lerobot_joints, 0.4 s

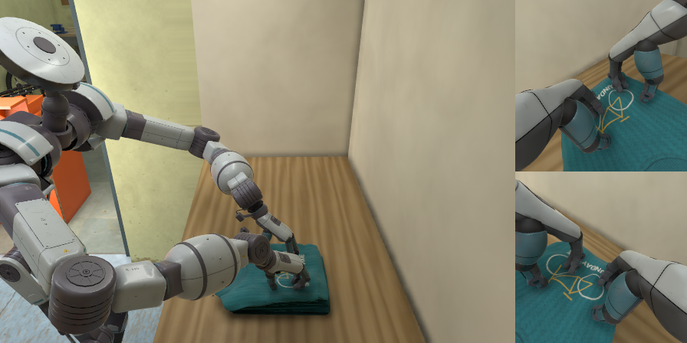R joints 97 44 -96 93 59 -40 48, 795 -112 80, -5 17 -98, 95 32 1, 47, tips 21 24 153, 30 92 155, 6 92 155. L joints 80 33 -76 99 37 -64 66, 762 -3 76, -3 -17 -98, -99 11 1, 47, tips 21 -25 153, 30 -91 155, 6 -92 155. Torso joints 498. Base. Camera 825 -1038 994, -10 87 -48, 99 11 -1
{"right_j1.pos": 96.9, "right_j2.pos": 43.8, "right_j3.pos": -96.3, "right_j4.pos": 93.5, "right_j5.pos": 59.1, "right_j6.pos": -40.1, "right_j7.pos": 47.8, "right_grip.pos": 40, "right_thumb_x.pos": 20.8, "right_thumb_y.pos": 24.2, "right_thumb_z.pos": 153.4, "right_index_x.pos": 30.0, "right_index_y.pos": 91.8, "right_index_z.pos": 154.7, "right_middle_x.pos": 5.5, "right_middle_y.pos": 92.0, "right_middle_z.pos": 154.8, "left_j1.pos": 80.4, "left_j2.pos": 33.1, "left_j3.pos": -75.7, "left_j4.pos": 98.6, "left_j5.pos": 37.3, "left_j6.pos": -63.9, "left_j7.pos": 65.9, "left_grip.pos": 39, "left_thumb_x.pos": 21.1, "left_thumb_y.pos": -24.6, "left_thumb_z.pos": 153.3, "left_index_x.pos": 30.1, "left_index_y.pos": -91.4, "left_index_z.pos": 154.7, "left_middle_x.pos": 5.9, "left_middle_y.pos": -91.9, "left_middle_z.pos": 154.8, "t1.pos": 498.0, "forward.pos": 0.0, "left.pos": 0.0, "turn_left.pos": 0.0}

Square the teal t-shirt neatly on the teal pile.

{"right_j1.pos": 96.2, "right_j2.pos": 43.5, "right_j3.pos": -96.3, "right_j4.pos": 92.8, "right_j5.pos": 58.6, "right_j6.pos": -39.5, "right_j7.pos": 47.9, "right_grip.pos": 40, "right_thumb_x.pos": 20.9, "right_thumb_y.pos": 24.0, "right_thumb_z.pos": 153.4, "right_index_x.pos": 30.0, "right_index_y.pos": 92.0, "right_index_z.pos": 154.7, "right_middle_x.pos": 5.6, "right_middle_y.pos": 92.1, "right_middle_z.pos": 154.7, "left_j1.pos": 79.7, "left_j2.pos": 33.0, "left_j3.pos": -75.8, "left_j4.pos": 98.0, "left_j5.pos": 36.7, "left_j6.pos": -63.3, "left_j7.pos": 65.8, "left_grip.pos": 40, "left_thumb_x.pos": 21.2, "left_thumb_y.pos": -24.2, "left_thumb_z.pos": 153.3, "left_index_x.pos": 30.1, "left_index_y.pos": -91.3, "left_index_z.pos": 154.7, "left_middle_x.pos": 5.9, "left_middle_y.pos": -92.1, "left_middle_z.pos": 154.8, "t1.pos": 498.0, "forward.pos": -0.1, "left.pos": 0.0, "turn_left.pos": 0.0}
